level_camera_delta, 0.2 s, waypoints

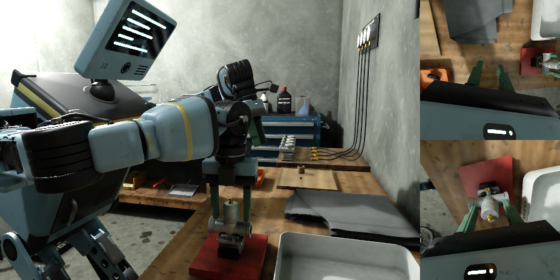R 37 269 580, 0 100 -1, 96 0 -27, 56. L 141 157 820, 26 95 -18, -55 -1 -83, 32. Base. Camera 376, -1 18 98, 100 3 0

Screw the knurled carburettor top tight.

R500488500500500500500 B500500500
